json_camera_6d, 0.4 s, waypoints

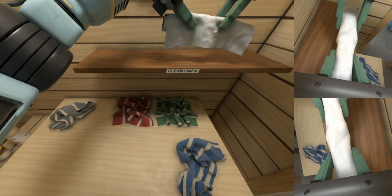R 220 -224 297, -43 67 60, 0 -67 74, 39. L 129 -226 297, 77 48 42, -1 67 -74, 31. Base. Head 0 42. Camera 1263, 0 -74 -67
{"right": {"position": [0.220, -0.224, 0.297], "rotation": [-0.902, -0.318, -0.293, -0.004, -0.671, 0.741], "gripper": 0.039}, "left": {"position": [0.129, -0.226, 0.297], "rotation": [0.638, -0.567, -0.521, -0.008, 0.672, -0.740], "gripper": 0.031}, "base": [0.000, 0.000, 0.000], "head": [-0.001, 0.732]}

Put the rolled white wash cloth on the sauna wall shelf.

{"right": {"position": [0.221, -0.225, 0.297], "rotation": [-0.901, -0.324, -0.289, 0.005, -0.673, 0.740], "gripper": 0.035}, "left": {"position": [0.130, -0.226, 0.297], "rotation": [0.637, -0.568, -0.521, -0.007, 0.672, -0.740], "gripper": 0.028}, "base": [0.007, -0.006, 0.001], "head": [-0.004, 0.732]}
